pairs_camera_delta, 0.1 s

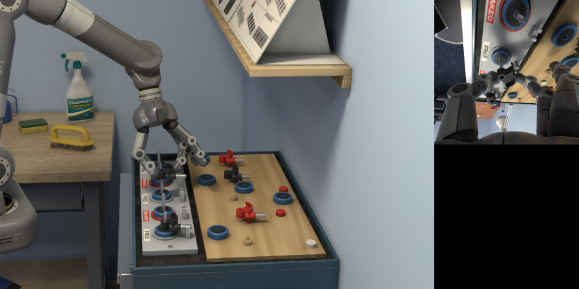R -134 58 1821, 19 98 9, 92 -21 33, 35, tips 0 -31 176, 30 95 176, 0 28 178, -30 94 176. Base. Camera 799, 2 -94 -35

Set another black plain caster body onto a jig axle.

position x=+0 y=+13 z=+5 rotation rx=-0.1 ry=-0.2 rz=+0.0 grip=-15 thumb thumb_x=+0 thumb_y=+7 thumb_z=-2 index index_x=+0 index_y=+1 index_z=+0 middle middle_x=+0 middle_y=-11 middle_z=-3 ring ring_x=+0 ring_y=+0 ring_z=+0 | base forward=+0 left=+0 turn_left=+0.0
